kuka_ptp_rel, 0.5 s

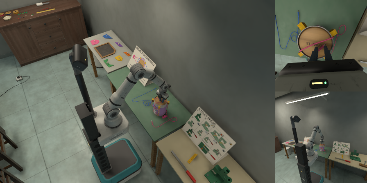R joints 3 34 110 0 36 -19, 565 -28 212, 1 0 -100, 28 -96 1, 20. Torso joints 611. Base. Camera -224 -936 1718, 33 57 -76, 86 -52 -2

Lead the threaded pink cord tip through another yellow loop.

PTP_REL {A1 -0.50, A2 -0.49, A3 1.19, A4 0.41, A5 -0.40, A6 48.43}
